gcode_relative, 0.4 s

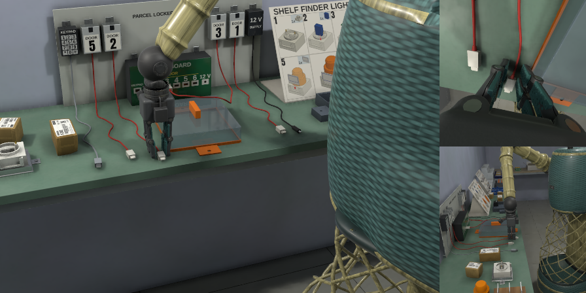R 636 209 21, 0 0 -100, -35 -94 0, 25. Camera -577 1006 780, 68 -57 -46, -63 -77 1

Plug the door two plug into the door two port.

G91 G1 X0.2 Y-0.4 Z-2.4
